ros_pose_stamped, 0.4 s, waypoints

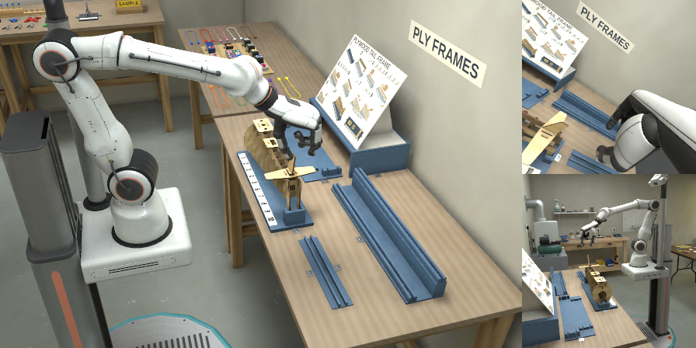R 504 -54 322, 11 0 -99, 99 -8 11, 22, tips 21 36 177, 22 97 178, 9 61 105, -14 58 94, -31 55 85. Base. Camera 101 -1164 1051, 21 80 -56, 97 -26 0
pose: {position: {x: 0.5045, y: -0.0541, z: 0.3223}, orientation: {x: 0.733, y: 0.678, z: 0.038, w: 0.038}}
gripper: {position: 0.0223}
thumb: {thumb_x: 0.0211, thumb_y: 0.0358, thumb_z: 0.1768}
index: {index_x: 0.0215, index_y: 0.0973, index_z: 0.1778}
middle: {middle_x: 0.0088, middle_y: 0.0615, middle_z: 0.1050}
ring: {ring_x: -0.0143, ring_y: 0.0576, ring_z: 0.0936}
little: {little_x: -0.0307, little_y: 0.0553, little_z: 0.0846}
base: {forward: 0.0000, left: 0.0000, turn_left: 0.000}

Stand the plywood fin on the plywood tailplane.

pose: {position: {x: 0.5004, y: -0.0793, z: 0.3151}, orientation: {x: 0.733, y: 0.678, z: 0.032, w: 0.040}}
gripper: {position: 0.0219}
thumb: {thumb_x: 0.0213, thumb_y: 0.0365, thumb_z: 0.1768}
index: {index_x: 0.0209, index_y: 0.0965, index_z: 0.1777}
middle: {middle_x: 0.0087, middle_y: 0.0618, middle_z: 0.1054}
ring: {ring_x: -0.0144, ring_y: 0.0574, ring_z: 0.0934}
little: {little_x: -0.0297, little_y: 0.0556, little_z: 0.0840}
base: {forward: 0.0000, left: 0.0001, turn_left: 0.000}
